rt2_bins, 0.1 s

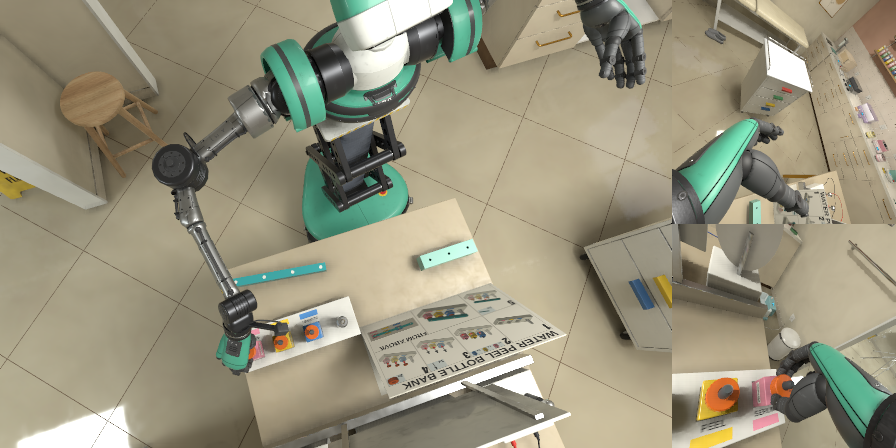R 501 -577 125, 1 1 -100, 73 -69 0, 27, tips 15 26 124, 23 66 125, 7 70 125, -10 40 61, -21 40 55. L 384 315 545, 86 -39 -34, -22 -87 44, 96, tips 15 12 123, 21 -106 124, 4 -106 125, -13 -107 122, -28 -104 102. Base. Camera 543 -349 1110, -24 12 -96, 45 89 0

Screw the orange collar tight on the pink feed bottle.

0 128 128 128 128 128 130 218 128 120 130 128 132 129 128 133 129 128 128 129 128 128 129 128 128 128 128 128 128 0 128 128 128 128 128 128 128 128 128 128 128 128 128 128 128 128 128 128
